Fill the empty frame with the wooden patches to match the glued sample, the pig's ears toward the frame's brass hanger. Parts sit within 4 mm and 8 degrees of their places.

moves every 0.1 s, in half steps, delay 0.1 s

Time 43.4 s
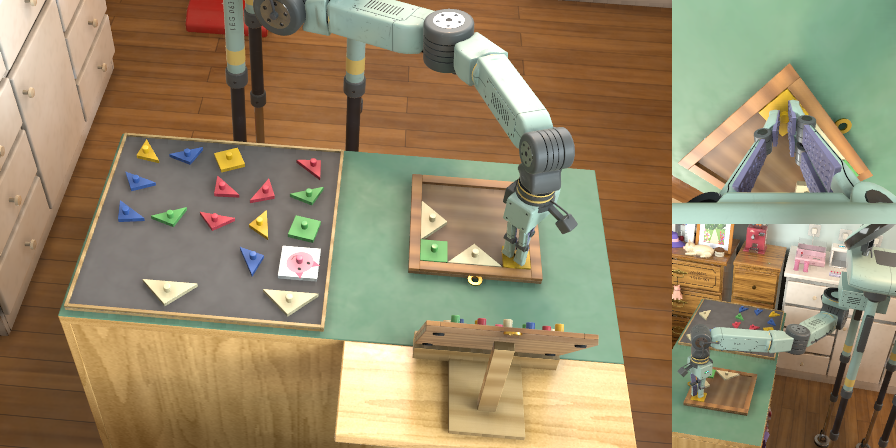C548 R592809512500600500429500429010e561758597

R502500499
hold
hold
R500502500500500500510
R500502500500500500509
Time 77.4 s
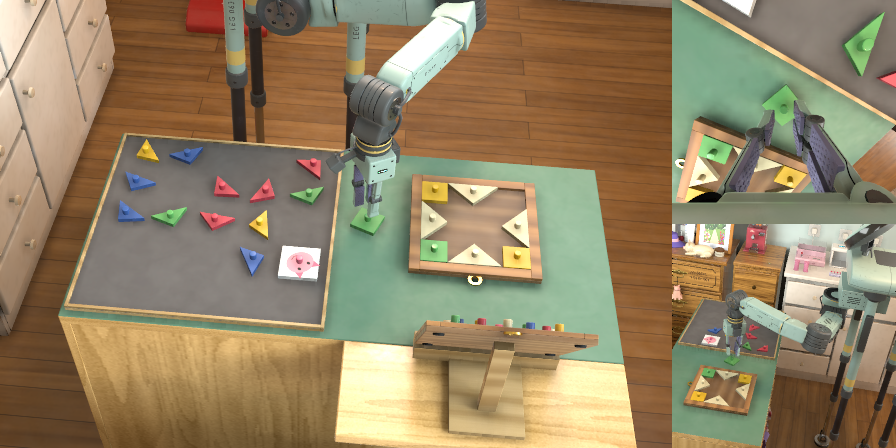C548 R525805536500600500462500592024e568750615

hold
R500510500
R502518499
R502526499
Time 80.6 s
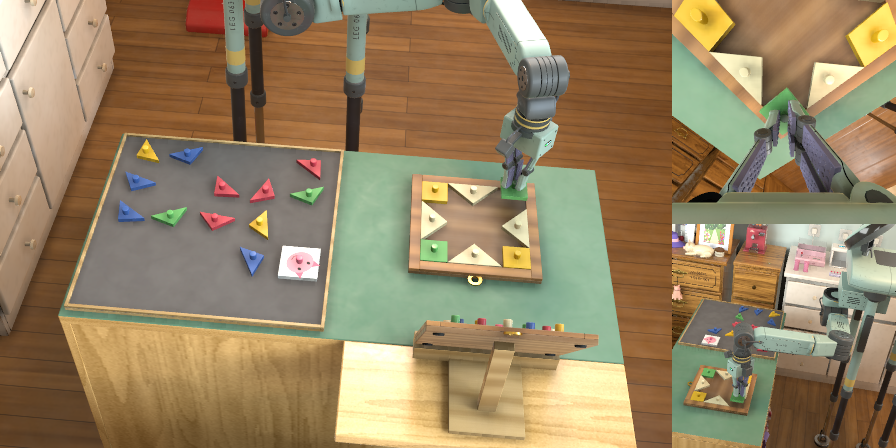C548 R595801549500600500429500571010e572752636

hold
hold
R500512500
R500524500
R500522500
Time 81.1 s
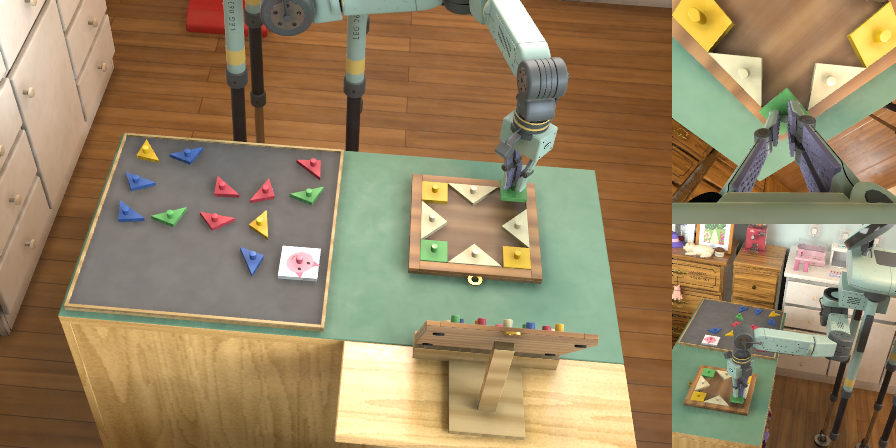C548 R594803549500600500429500571010e573753636

R500510500
R500504500
hold
hold
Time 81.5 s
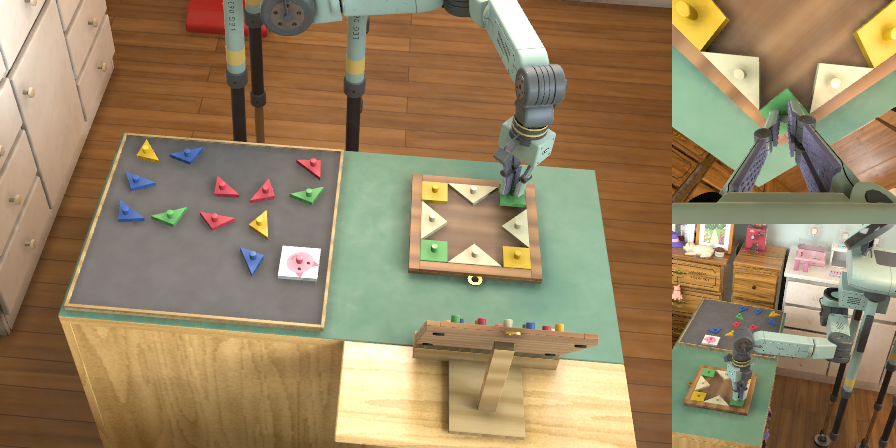C548 R594806549500600500429500571010e573754636

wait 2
R500502500500498500500
R500504500
R500508500500498500500
R500510500
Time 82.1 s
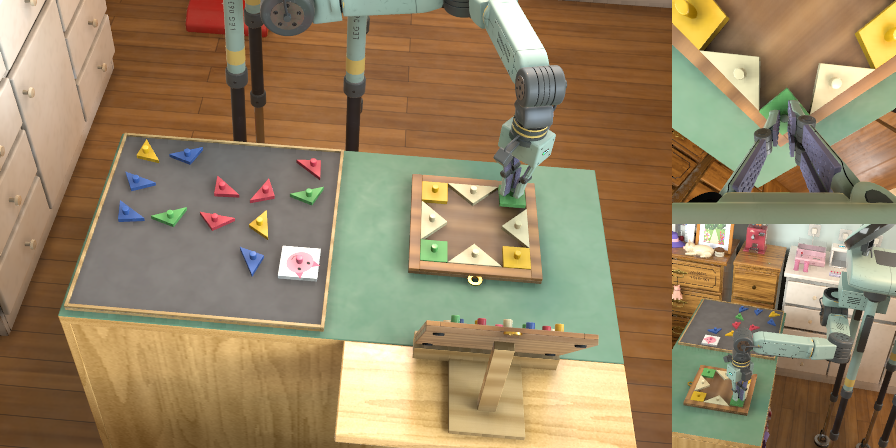C548 R594806549500600500429500570010e573755636

R502510503
R505508504
R506504505
R505502504
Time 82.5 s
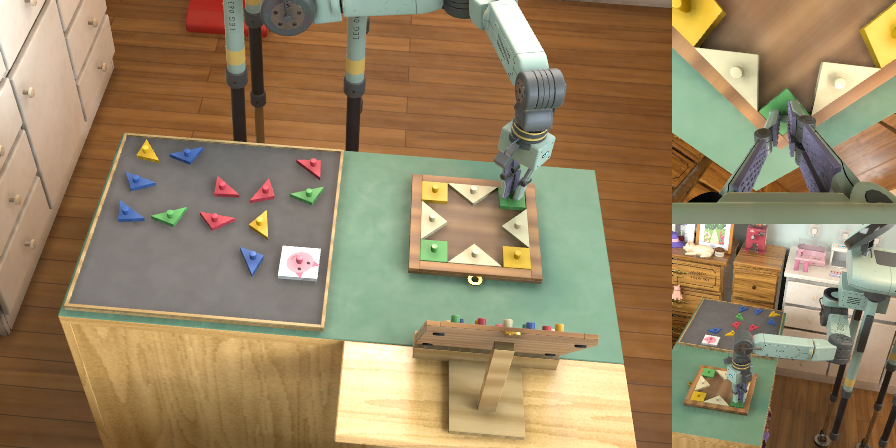C548 R595808549500600500428500570010e573756636

hold
hold
R503500500500500500510
hold
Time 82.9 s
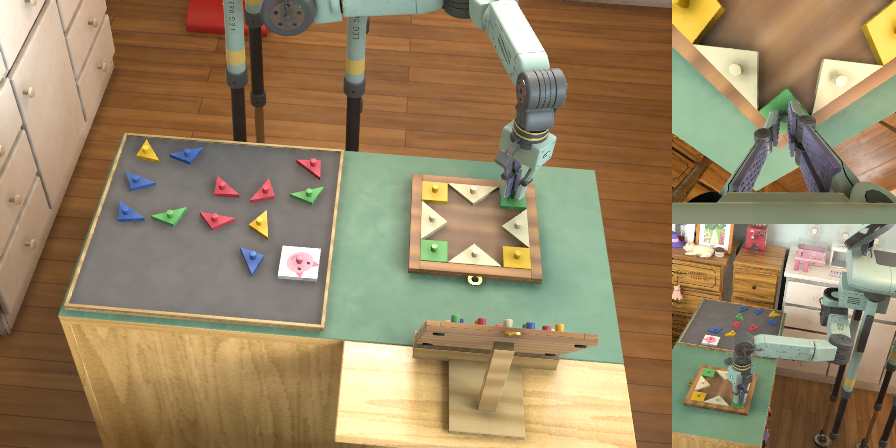C548 R595808550500600500429500570010e573756637

hold
hold
hold
hold
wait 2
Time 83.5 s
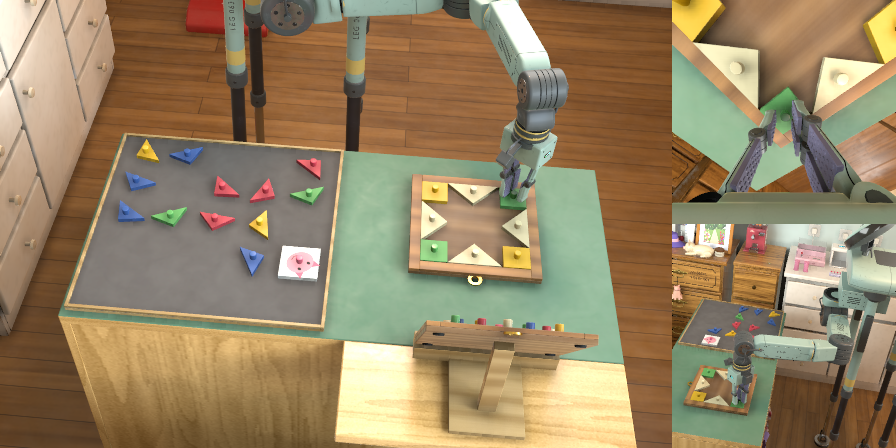C548 R596808550500600500428500570020e573756637

R498480501
R496460501500500500504
R475458506
R447472508
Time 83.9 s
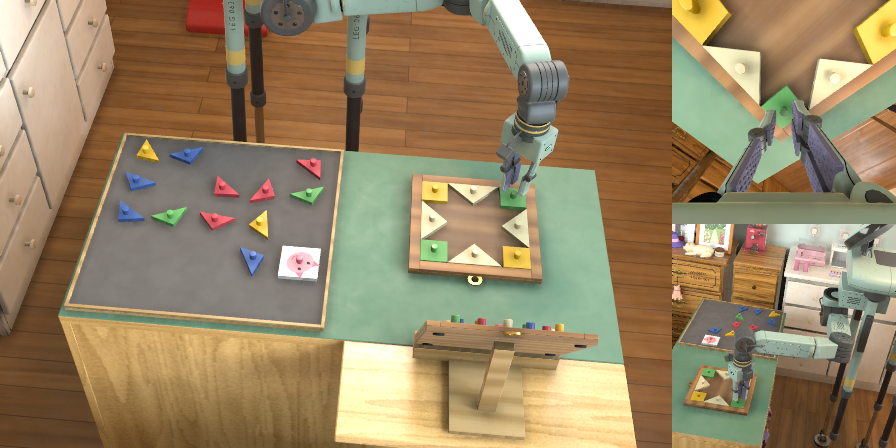C548 R595803550500600500428500570023e573754637

R414484514500498500500
R388490517
R376496521
R373500521
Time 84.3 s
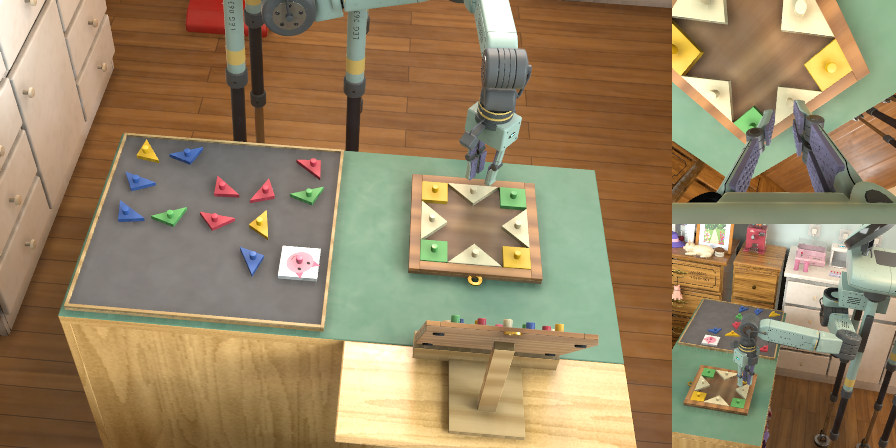C548 R576800553501600500428501569024e572751642

R371502522501498502500
R373500521
R373500521e499494491
R372500519
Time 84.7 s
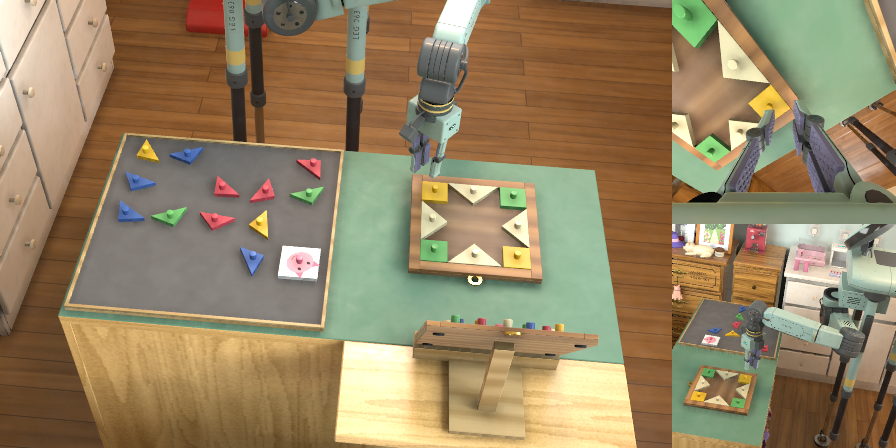C548 R549800557501600500427501569024e572748645

R374500519500498503500
R370500520
R373500521
R372500519
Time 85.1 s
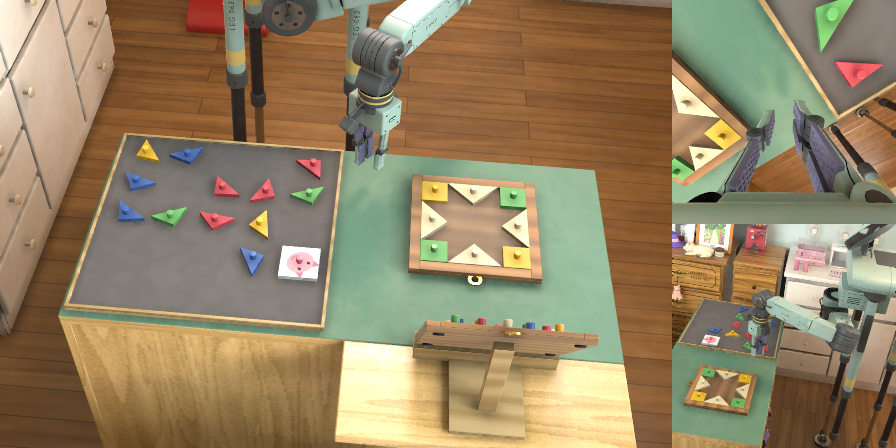C548 R523800562501600499427501568024e571745640

R370500520501498502500
R372500519
R374500519e476494402
R373500521e469504390
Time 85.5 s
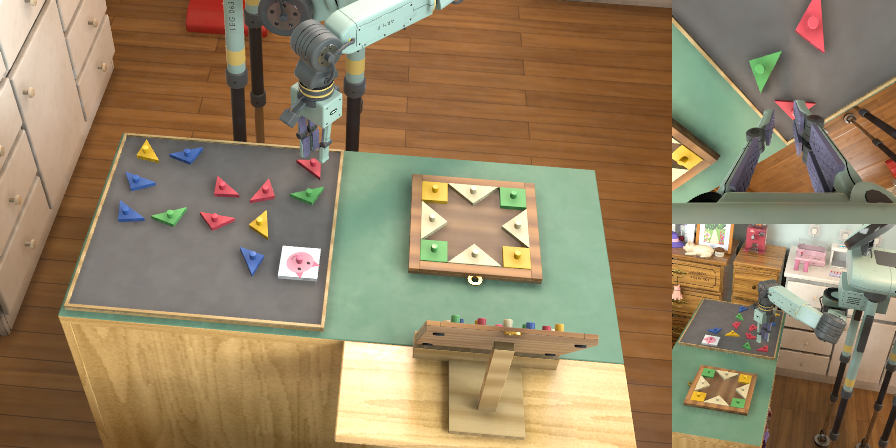C548 R497800566501600500426501567024e567738625

R370500520501498504500e454502381
R374500519e442504379
R372500519e424496377
R373500518e411506377
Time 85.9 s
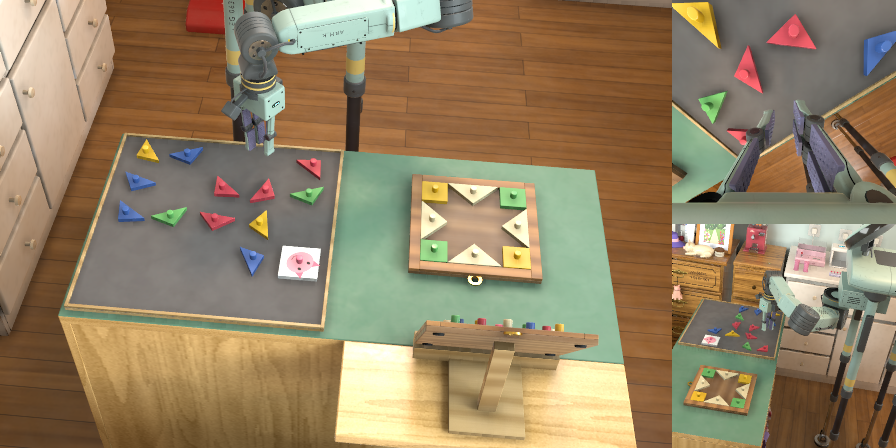C548 R470800570500600500425500566024e558738601

R374500519500498500500e403500385
R377502520e394506394
R398504518e404514416
R420508512500500503500e424516441
